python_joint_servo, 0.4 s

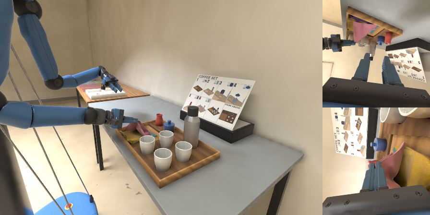R joints -24 -23 97 -85 -26 -15, 463 -148 925, 96 -4 -29, -29 -29 -91, 2. L joints 24 3 102 60 -100 -80, 487 188 1030, 30 -80 -52, 94 35 1, 30. Torso joints 798. Base. Camera 172 -850 1233, 52 80 -30, 84 -54 2
right.servo_j([-0.424, -0.406, 1.695, -1.482, -0.446, -0.262])
right.gripper.move(0.002)
left.servo_j([0.415, 0.051, 1.780, 1.044, -1.752, -1.388])
left.gripper.move(0.030)
torso.move(0.798)
base.move(0.000, 0.000, 0.000)

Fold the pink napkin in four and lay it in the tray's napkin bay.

right.servo_j([-0.442, -0.402, 1.736, -1.310, -0.487, -0.469])
right.gripper.move(0.001)
